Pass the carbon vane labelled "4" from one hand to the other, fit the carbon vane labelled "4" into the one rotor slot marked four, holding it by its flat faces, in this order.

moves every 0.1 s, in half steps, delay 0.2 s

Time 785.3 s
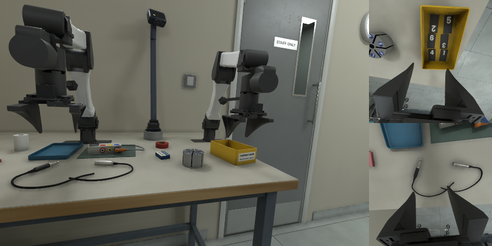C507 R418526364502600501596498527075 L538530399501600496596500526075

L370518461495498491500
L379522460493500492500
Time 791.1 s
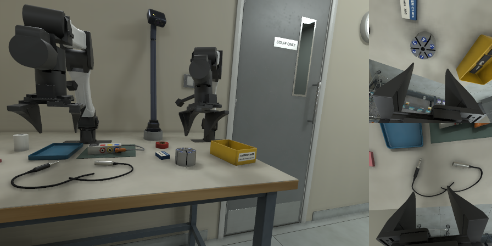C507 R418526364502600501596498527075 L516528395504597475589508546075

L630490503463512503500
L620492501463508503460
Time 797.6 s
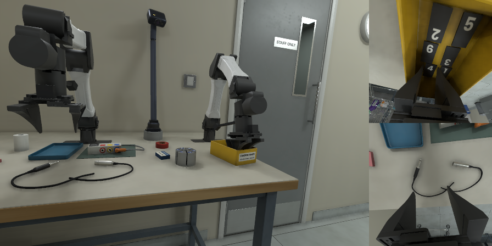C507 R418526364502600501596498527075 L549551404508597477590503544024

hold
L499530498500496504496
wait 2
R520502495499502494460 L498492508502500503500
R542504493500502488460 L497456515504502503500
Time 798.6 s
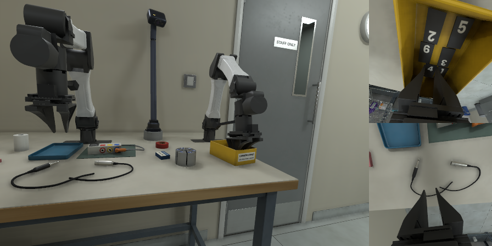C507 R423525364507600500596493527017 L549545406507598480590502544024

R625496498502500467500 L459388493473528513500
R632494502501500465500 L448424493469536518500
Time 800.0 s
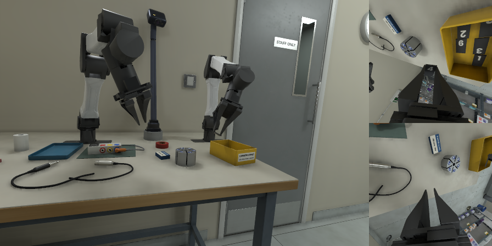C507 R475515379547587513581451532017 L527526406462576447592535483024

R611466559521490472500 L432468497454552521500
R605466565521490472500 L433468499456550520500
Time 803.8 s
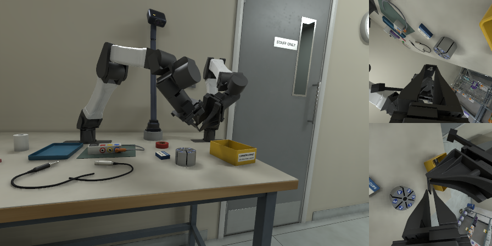C507 R512517403566567535569428508002 L511522408427548451567538437024

hold
hold
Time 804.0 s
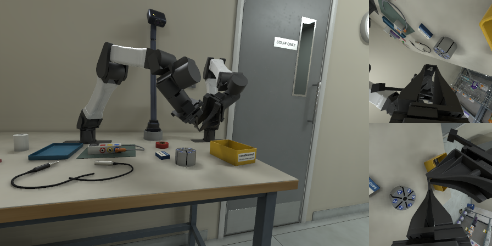C507 R512517403566567535569428508002 L511522408427548451567538437024

L490490503492506502518
hold
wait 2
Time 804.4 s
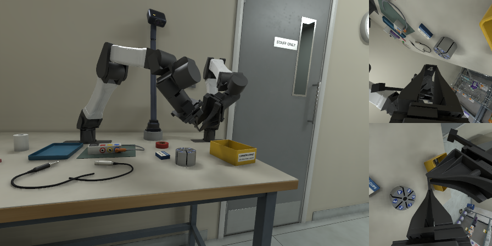C507 R512517403566567535569428508002 L511522408427548451567538436042

R505508509505500502500 L498488513494508501500
R496494509501500502500 L508480530498510501500
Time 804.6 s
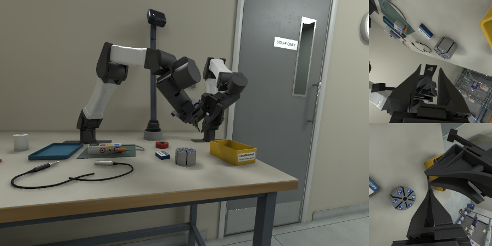C507 R512517404566567535569428508002 L511522408427548451567538436042

R490490506497504506500 L523470549501512502500
R485496502490510515500 L539456565
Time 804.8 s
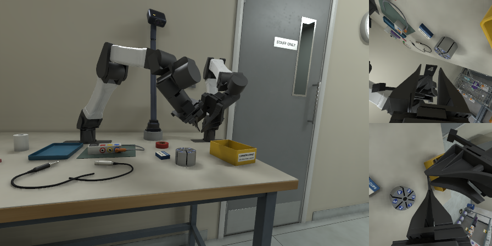C507 R512517403566567535569428508002 L511522408426548452567537435042

R480502497482516521500 L559442563
R474504499474520528500 L571438557498504505500
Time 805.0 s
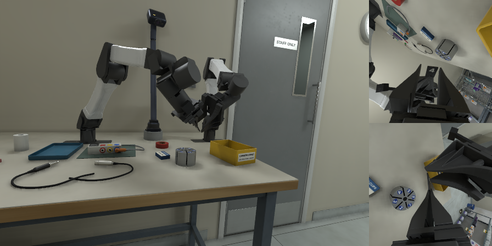C507 R512517403566567534569428508002 L514522412426549454566539436042

R472494500468524532500 L574442550498502505500
R473478497459526530500 L569448541498502505500
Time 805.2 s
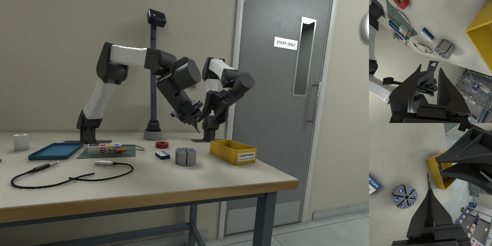C507 R511519402562573527574434508002 L522517415427549452567538436042

R474468494455528530500 L555458533500502504500
R470466492453530531500 L537470525501502506500
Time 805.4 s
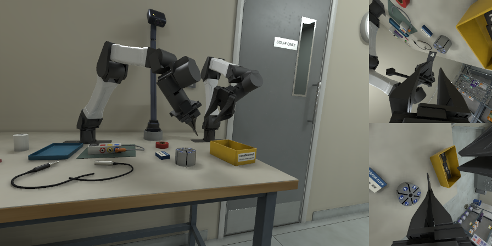C507 R510519402559578521578438510002 L527514417428548450568537437042

R467472491454530533500 L521480518
R464478488453532535500
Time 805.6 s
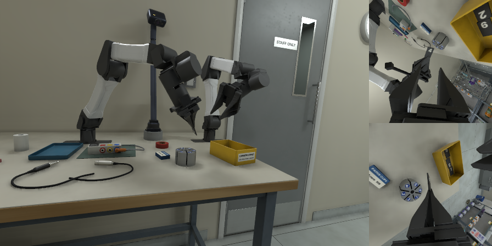C507 R510517403556582510582443512002 L531511418428548449569537437042

R464486486454532537500
R464494486454532540500
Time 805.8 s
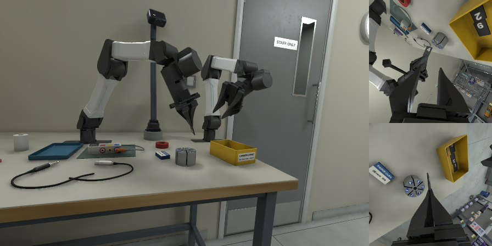C507 R508518403549587500587451512002 L532511419428548450568538438042

R464498486454530540500
R464506486455530542500
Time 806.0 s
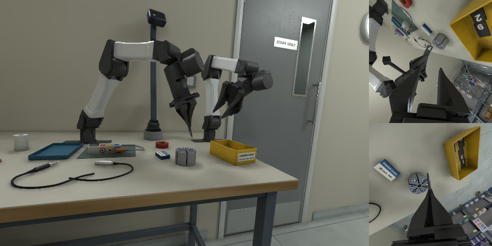C507 R506519403539591486592462511002 L532511420427548451568538437042

R467512486458528540500
R476514486460526534500
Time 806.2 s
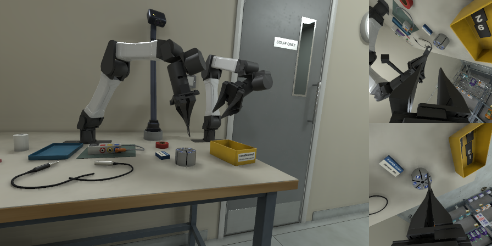C507 R505517403532591475595469510002 L532511420427548451568538437042

R489528488464522530500
R500546491470518524500
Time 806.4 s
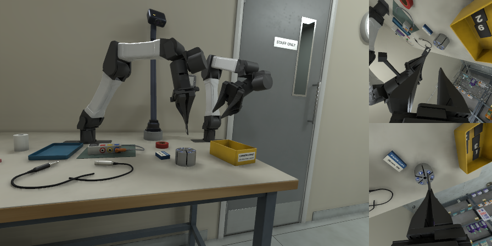C507 R505517403526590466597475507002 L532511420427548451567538437042

R503556494476514518500
R499560494484510516500
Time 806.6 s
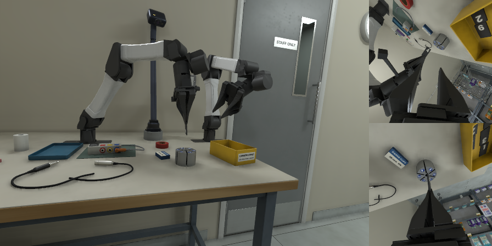C507 R505519403520589459598480506002 L532511420427548451567538437042

R493556492
R495548491494506510500
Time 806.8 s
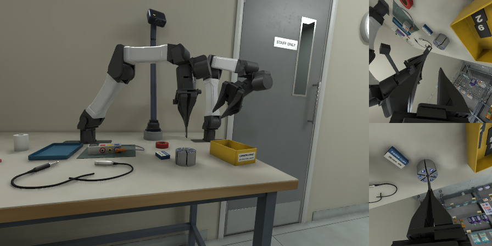C507 R504522403517588457599484505002 L532511420427548451567538437042

hold
hold
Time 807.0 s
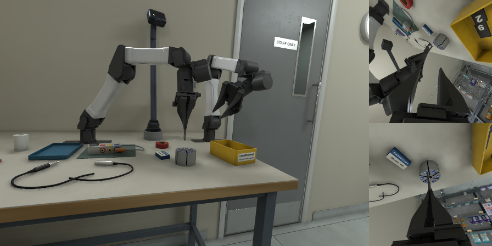C507 R503524403514589456599486504002 L532511420427548451567538437042

hold
hold
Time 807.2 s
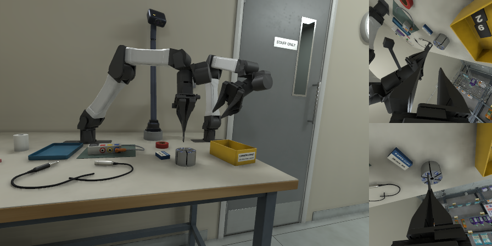C507 R503524403514589456599486504002 L532511420427548451568538437042

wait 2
R519500489492506491500
R526482485488508479500
R527482487486510476500
R520486491486510476500
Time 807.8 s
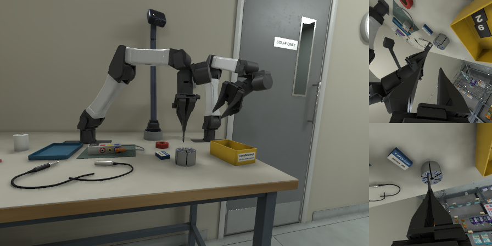C507 R504524402515588455599485503002 L532511420427548451568538437042

R516478496
R516470496
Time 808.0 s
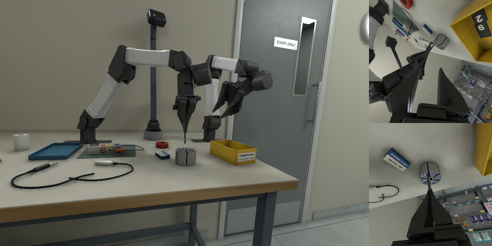C507 R504527402515588454599484502002 L532511420427548451568538437042

R517466497
R516468496490504483500
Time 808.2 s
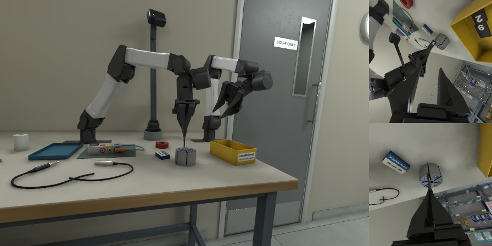C507 R504528402516587453598483501002 L532511420427548451568538437042

R512470498
hold
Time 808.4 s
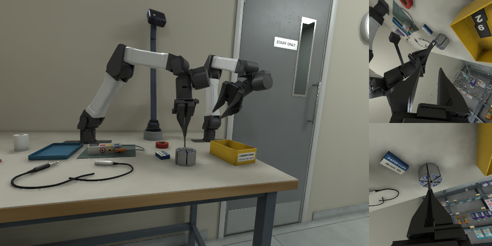C507 R505527402518586452598480500002 L532511420427548451568538437042

R509470500
hold
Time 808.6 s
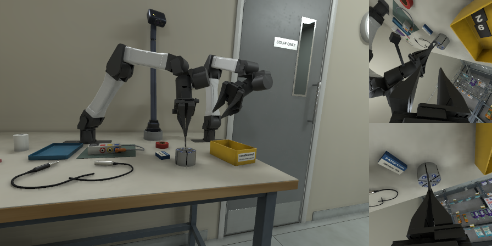C507 R505528402518586452598479500002 L532511420427548451568538437042

hold
R507476496497500486500
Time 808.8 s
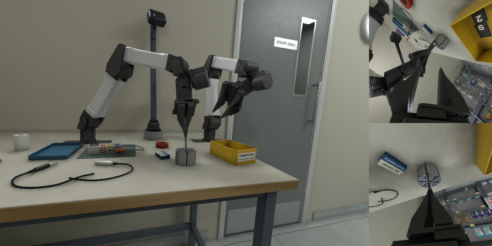C507 R505528402518586452598479500002 L532511420427548451568538437042

R508486493499496487500
R510512501503496489500
R515530510505496493500
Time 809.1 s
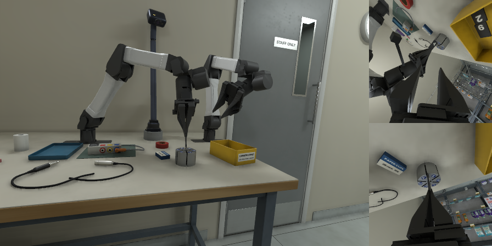C507 R505528402519585451598479500002 L532511420427548451568538437042

R510512506502496492500
R503492496501496490500
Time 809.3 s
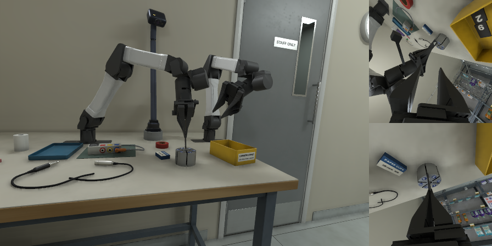C507 R505529401519585451598478500002 L532511420427548451568538437042

R496488493
R494488494501498490500
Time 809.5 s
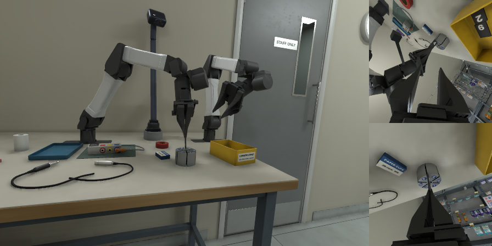C507 R504529401520585451597477500002 L532511420427548451568538437042

R493490495
R489492497
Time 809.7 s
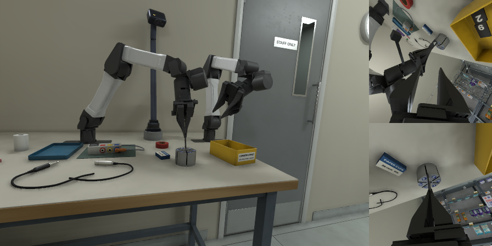C507 R504529401521585451597477501002 L532511420427548451568538437042

R487494498
R484496495
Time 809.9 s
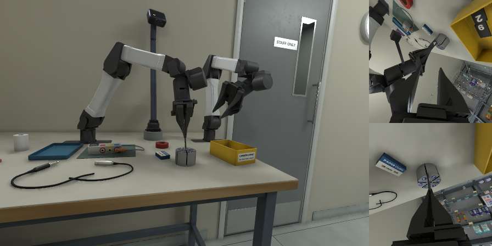C507 R504529401522585451597475501002 L532511420427548451568538437042

R479496491499500498500
R477498488496502505500
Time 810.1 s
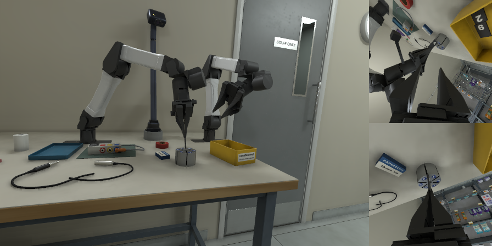C507 R504529401523584451597474501002 L532511420427548451568538437042

R485512497497500515500
R494524506498496524500
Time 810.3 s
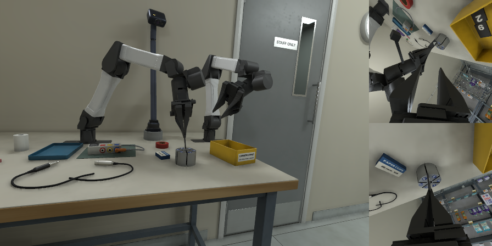C507 R503529401523584451596474501002 L532511420427548451568538437042

R497526506499496526500
hold
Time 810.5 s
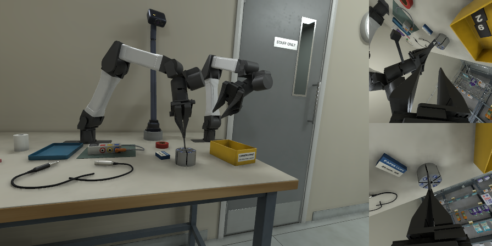C507 R503529401523584451597474501002 L532511420427548451568538437042

R486528508
hold
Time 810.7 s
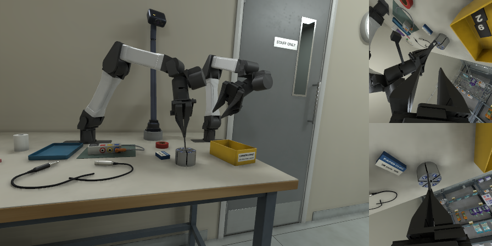C507 R505529401520585451597477501002 L532511420427548451568538437042

hold
R493522516505494513500
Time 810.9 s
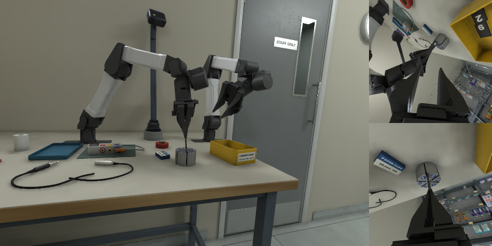C507 R505529401520585450598478501002 L532511420427548451568538437042

R503516521508494509500
R504502516508494502500
R504486507506496494500
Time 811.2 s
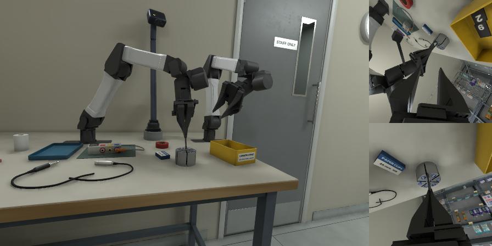C507 R505529401519585451598478501002 L532511420427548451568538437042

R498486505505496493500
R495486503
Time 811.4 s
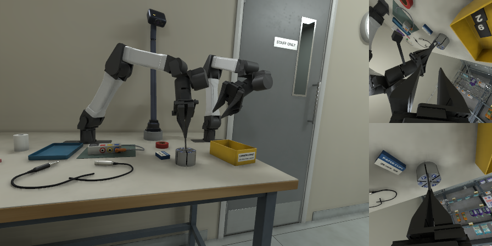C507 R505529401520585451598478501002 L532511420427548451568538437042

R491490505503496494500
R490492506
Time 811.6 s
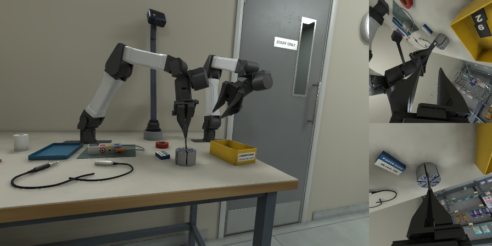C507 R505529401520585451597478501002 L532511420427548451568538437042

R487492505
R484494504503498496500
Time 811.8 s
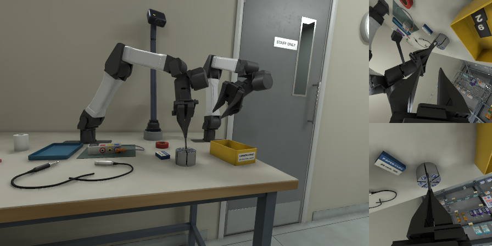C507 R505529401521585451597477501002 L532511420427548451568538437042

R478494498499498498500
R476496495497500502500
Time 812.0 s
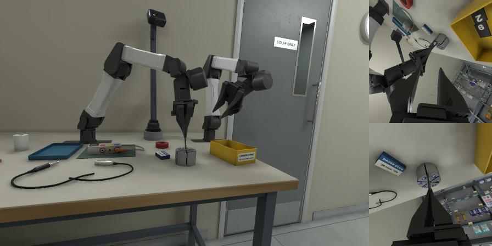C507 R504529401521585451597476501002 L532511420427548451568538437042

R484508500498498513500
R493518508500496525500
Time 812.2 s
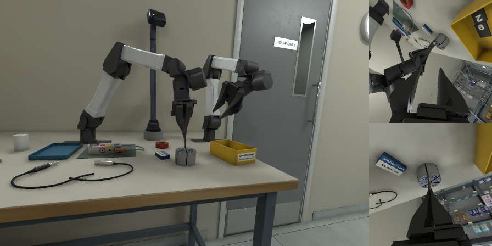C507 R503529401522584451597476501002 L532511420427548451568538437042

R496520509
R495524507500496525500
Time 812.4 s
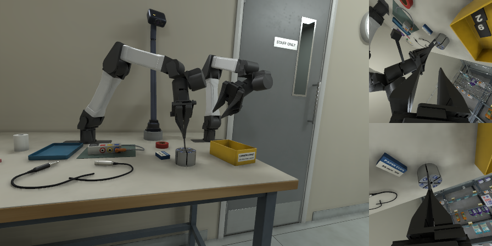C507 R503529401522584451597476502002 L532511420427548451568538437042

hold
hold
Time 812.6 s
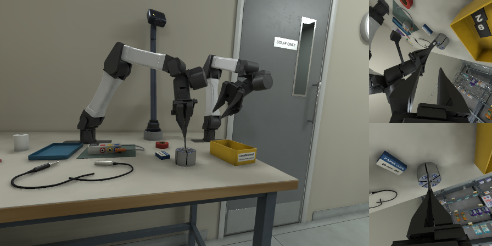C507 R505528401520585451598478502002 L532511420427548451568538437042

hold
hold
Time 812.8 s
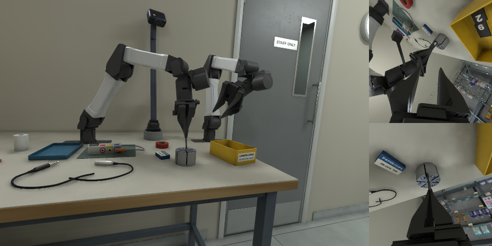C507 R505529402518585451598480502002 L532511420427548451568538437042

hold
R494504501500498500500
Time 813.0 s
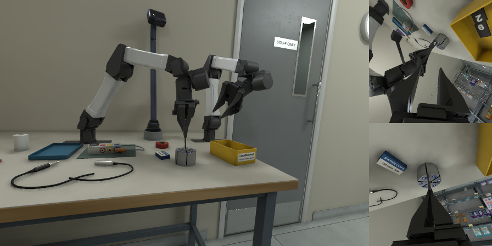C507 R504529402518586451598481502002 L532511420427548451568538437042

R500488496502498487500
R500484496503498485500
R497484499503498485500
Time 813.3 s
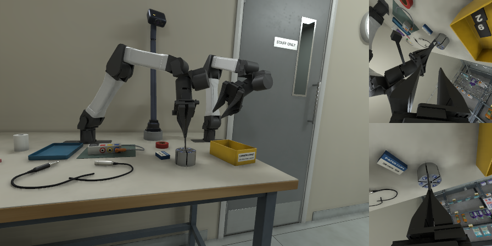C507 R504529402518586451598481502002 L532511420427548451568538437042

R497486502
R494488501
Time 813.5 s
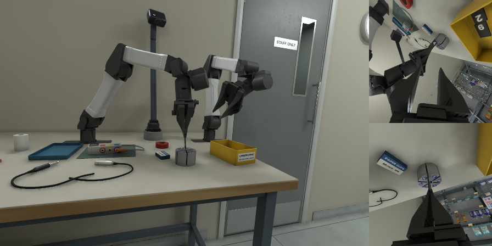C507 R504529401520585451598478502002 L532511420427548451568538437042

R489490501
R488490502
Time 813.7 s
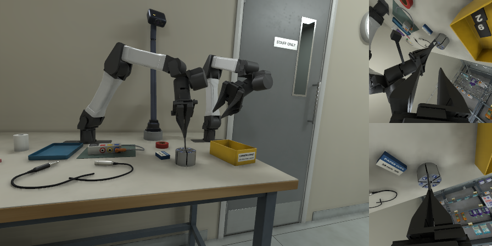C507 R504529401521585451597477501002 L532511420427548451568538437042

R485490502
R484490500
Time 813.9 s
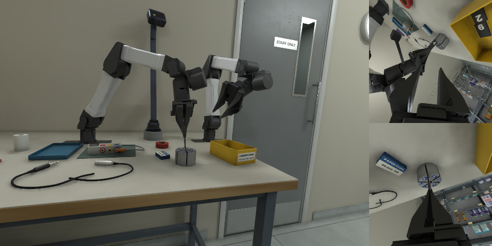C507 R503529401522584451597476502002 L532511420427548451568538437042

R478486494499500498500
R474488490497500502500
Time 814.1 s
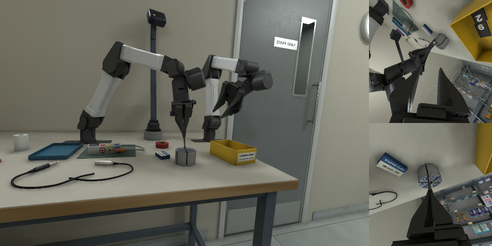C507 R503529401522585452597475502002 L532511420427548451568538437042

R477502497496498514500
R486516503498496524500
